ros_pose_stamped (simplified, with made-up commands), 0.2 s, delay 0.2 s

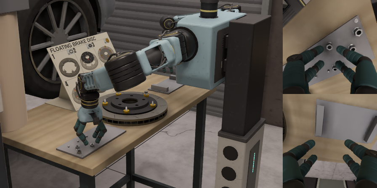R 382 -323 969, -10 -2 -99, 17 -99 0, 59, tips 19 -37 131, 19 38 131, -19 37 131, -19 -37 131. L 322 360 886, 8 -6 -99, 58 82 0, 25, tips 19 21 131, 19 -20 131, -19 -20 131, -19 20 131. Base. Camera -565 1375 1546, 52 -78 -35, -84 -55 0
right_pose: {position: {x: 0.3819, y: -0.3233, z: 0.9685}, orientation: {x: 0.995, y: 0.084, z: -0.050, w: 0.006}}
right_gripper: {position: 0.0587}
right_thumb: {thumb_x: 0.0188, thumb_y: -0.0374, thumb_z: 0.1306}
right_index: {index_x: 0.0186, index_y: 0.0375, index_z: 0.1310}
right_middle: {middle_x: -0.0186, middle_y: 0.0371, middle_z: 0.1310}
right_ring: {ring_x: -0.0186, ring_y: -0.0370, ring_z: 0.1311}
left_pose: {position: {x: 0.3221, y: 0.3599, z: 0.8857}, orientation: {x: 0.302, y: 0.952, z: -0.018, w: 0.050}}
left_gripper: {position: 0.0249}
left_thumb: {thumb_x: 0.0188, thumb_y: 0.0208, thumb_z: 0.1309}
left_index: {index_x: 0.0186, index_y: -0.0203, index_z: 0.1310}
left_middle: {middle_x: -0.0186, middle_y: -0.0204, middle_z: 0.1311}
left_ring: {ring_x: -0.0186, ring_y: 0.0201, ring_z: 0.1309}
base: {forward: 0.0000, left: 0.0000, turn_left: 0.000}

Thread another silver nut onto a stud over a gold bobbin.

right_pose: {position: {x: 0.3820, y: -0.3230, z: 0.9685}, orientation: {x: 0.995, y: 0.084, z: -0.050, w: 0.005}}
right_gripper: {position: 0.0585}
right_thumb: {thumb_x: 0.0189, thumb_y: -0.0372, thumb_z: 0.1306}
right_index: {index_x: 0.0186, index_y: 0.0376, index_z: 0.1310}
right_middle: {middle_x: -0.0186, middle_y: 0.0376, middle_z: 0.1310}
right_ring: {ring_x: -0.0186, ring_y: -0.0367, ring_z: 0.1311}
left_pose: {position: {x: 0.3221, y: 0.3592, z: 0.8747}, orientation: {x: 0.302, y: 0.952, z: -0.017, w: 0.050}}
left_gripper: {position: 0.0253}
left_thumb: {thumb_x: 0.0186, thumb_y: 0.0209, thumb_z: 0.1310}
left_index: {index_x: 0.0186, index_y: -0.0211, index_z: 0.1311}
left_middle: {middle_x: -0.0186, middle_y: -0.0203, middle_z: 0.1311}
left_ring: {ring_x: -0.0186, ring_y: 0.0203, ring_z: 0.1309}
base: {forward: -0.0001, left: -0.0001, turn_left: 0.000}
